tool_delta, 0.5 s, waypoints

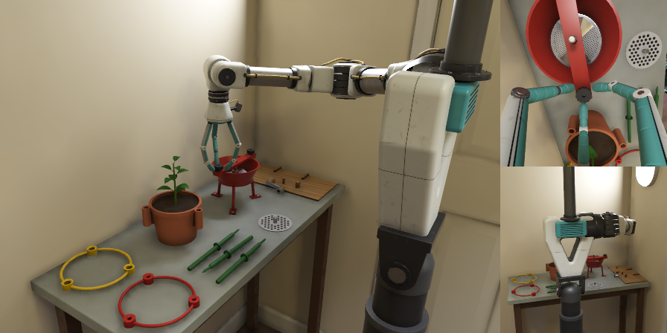R -85 509 1234, 0 100 0, 28 0 -96, 35, tips 0 -24 199, 21 12 200, -21 12 200. Base. Camera 1488, 1 38 92, 100 -2 0

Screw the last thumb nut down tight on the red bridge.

R500501500500500395489t500504500i495497500m505497500 B500500500
